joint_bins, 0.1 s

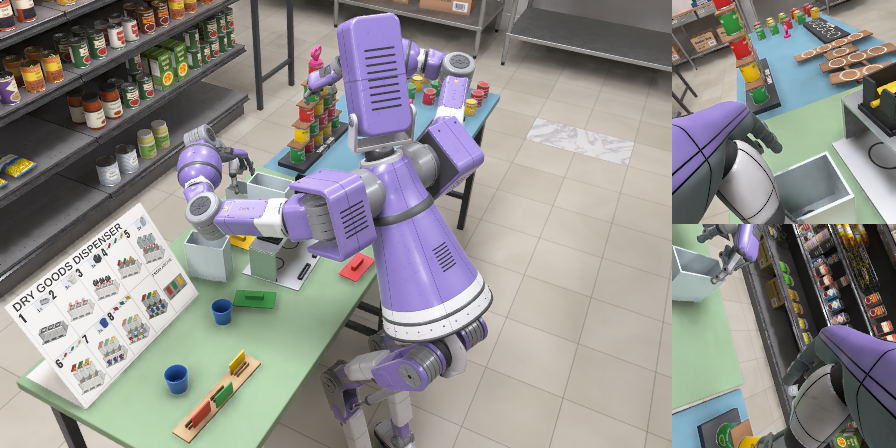R joints 150 60 -110 100 97 -52 -22, 587 -241 310, 31 -22 -92, 57 82 0, 38, tips 15 10 125, 15 83 126, 6 44 74, -10 40 66. L joints 97 31 -60 73 96 -75 -26, 571 69 156, -24 -11 -96, -42 91 1, 57, tips 15 2 124, 15 -95 125, 7 -44 74, -10 -40 66. Torso joints 387. Base. Camera -728 929 1248, 56 -54 -63, -68 -74 3

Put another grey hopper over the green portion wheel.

128 128 128 128 128 128 128 102 128 128 128 128 128 128 128 128 128 128 128 128 126 127 128 126 127 129 126 138 128 123 128 128 132 128 128 128 128 128 128 128 128 128 128 128
